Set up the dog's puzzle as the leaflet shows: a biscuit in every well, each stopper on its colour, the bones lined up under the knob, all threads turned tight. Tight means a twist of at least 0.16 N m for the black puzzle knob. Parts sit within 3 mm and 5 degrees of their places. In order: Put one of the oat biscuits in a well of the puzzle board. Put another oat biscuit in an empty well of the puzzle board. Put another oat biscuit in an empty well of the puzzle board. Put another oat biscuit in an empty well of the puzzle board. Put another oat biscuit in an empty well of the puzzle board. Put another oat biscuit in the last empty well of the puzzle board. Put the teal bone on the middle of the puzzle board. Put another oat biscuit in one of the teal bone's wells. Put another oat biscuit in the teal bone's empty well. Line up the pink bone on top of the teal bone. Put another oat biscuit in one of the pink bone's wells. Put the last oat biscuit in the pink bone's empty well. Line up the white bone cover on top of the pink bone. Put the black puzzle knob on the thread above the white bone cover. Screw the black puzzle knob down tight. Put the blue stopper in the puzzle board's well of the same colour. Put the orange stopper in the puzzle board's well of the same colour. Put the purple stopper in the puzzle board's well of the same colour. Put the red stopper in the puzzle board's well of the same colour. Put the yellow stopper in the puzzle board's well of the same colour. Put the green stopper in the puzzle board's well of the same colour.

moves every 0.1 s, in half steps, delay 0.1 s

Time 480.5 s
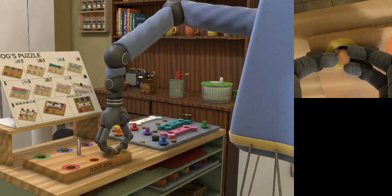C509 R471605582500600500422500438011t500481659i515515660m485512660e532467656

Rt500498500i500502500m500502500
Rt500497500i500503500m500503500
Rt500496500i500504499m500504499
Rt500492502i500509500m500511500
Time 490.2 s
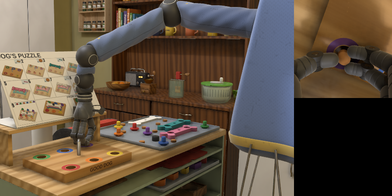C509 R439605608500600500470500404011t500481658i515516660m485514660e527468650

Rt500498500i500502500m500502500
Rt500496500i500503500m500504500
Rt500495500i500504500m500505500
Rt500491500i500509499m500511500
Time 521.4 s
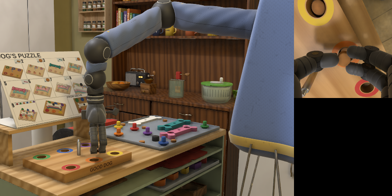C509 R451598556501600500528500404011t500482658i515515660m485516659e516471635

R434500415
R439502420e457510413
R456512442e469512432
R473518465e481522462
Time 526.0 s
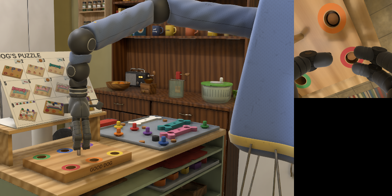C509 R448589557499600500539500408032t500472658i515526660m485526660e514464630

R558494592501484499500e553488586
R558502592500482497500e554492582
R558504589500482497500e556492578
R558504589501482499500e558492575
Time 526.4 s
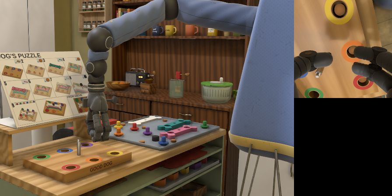C509 R459590574499600500549500413032t500472658i515526660m485526660e527461648

R556502589501484499500e561492572
R553504589500484497500e561492566
R550504592500482497500
R549504593500482500500
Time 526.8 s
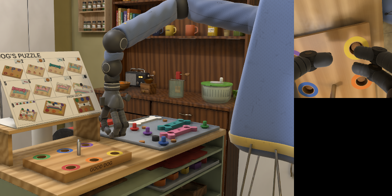C509 R472591597500600500562500421032t500472658i515526660m485526660e541458663

R547504595500482500500
R544502595501482499500e568490553
R543502596501484499500e567492549
R537502596501484499500e568494548
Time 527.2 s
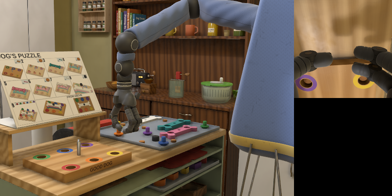C509 R481592619500600500571500430032t500472658i515526660m485526660e556457676

R534504599501482499500e570496546
R532504599500482500500e565498539
R529502602500482500500
R525502600501482499500
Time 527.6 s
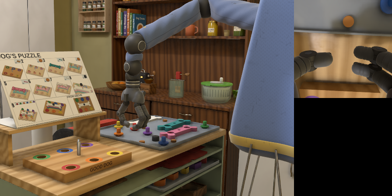C509 R487594638500600499579500439032t500472658i515526660m485526660e571455685

R522502600503484500500
R520502602503484500500
R519502603500482500500e548500522
R516502603500482500500e543502520
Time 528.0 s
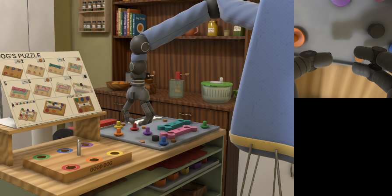C509 R492595661500600499587500450032t500472658i515526660m485526660e583456691

R512500605501484501500e543530525
R512502602503484500500e538536524
R513504603503484500500e533526518
R512502602501482501500e530536518
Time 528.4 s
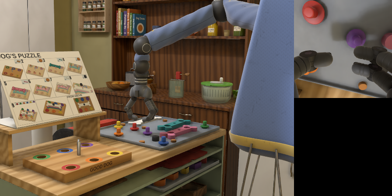C509 R494596684500600499592500462032t500472658i515526660m485526660e592460695

R513502603501482501500e528534517
R513502600503484500500
R510504592503486500500
R506514562503490500500e500530506
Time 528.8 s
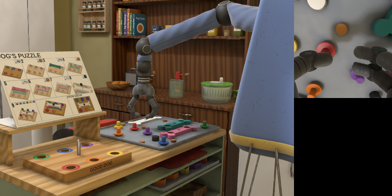C509 R497597706500600499596500474032t500472658i515526660m485526660e596464698

R503522537503494500500e503546508
R503514514e500536506
hold
hold
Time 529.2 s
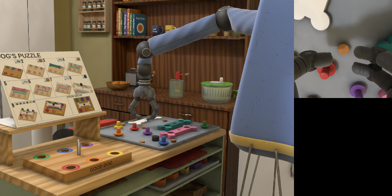C509 R498601711500600500597500476032t500472658i515526660m485526660e597470699

R501496496500500500500
R500498497
hold
hold
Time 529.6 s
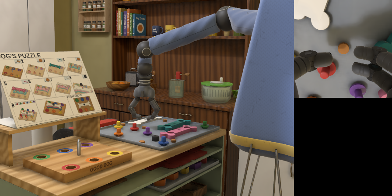C509 R498601711500600500597500476032t500472658i515526660m485526660e597470699

hold
hold
R500494494
hold
hold
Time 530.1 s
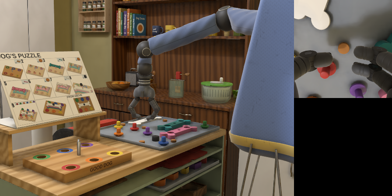C509 R497601711500600500597500476032t500472658i515526660m485526660e597470699

hold
R500514497
R501532499
R501542499
R501540499
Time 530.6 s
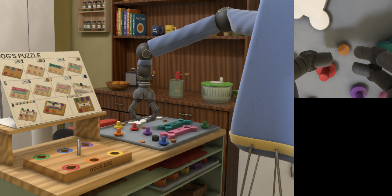C509 R498606711500600500597500476032t500472658i515526660m485526660e596473699

R500532497
R501524496t500506500i500496500m500496500
R500512494i500495500
R501504496t500506500m500496500
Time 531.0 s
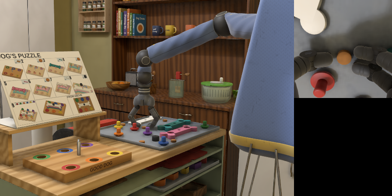C509 R498613711500600500597500476026t500476658i515524660m485524660e595477699

Ri500495500m500496500
Ri500496501m500496501
Rt500502501i500496501m500496501
Rt500503500i500495500m500496500
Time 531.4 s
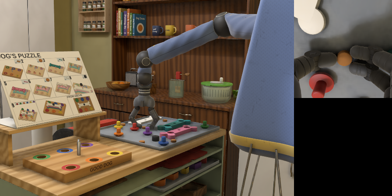C509 R498613711500600500597500476019t500479658i515519660m485520660e595477699

Rt500503500i500495500m500495500
Rt500498500i500500499m500495500
Rt500500499i500499499m500500499
R500500497t500502498i500498499m500500499
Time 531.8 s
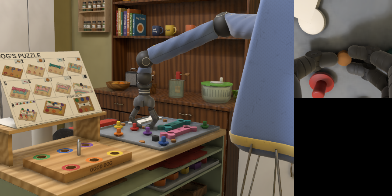C509 R498613711500600500597500476015t500479659i515517660m485516660e595477699

Rt500505498i500496499m500499499
R500498497
R500494497t500504499m500497499
R501474496t500504499i500496499
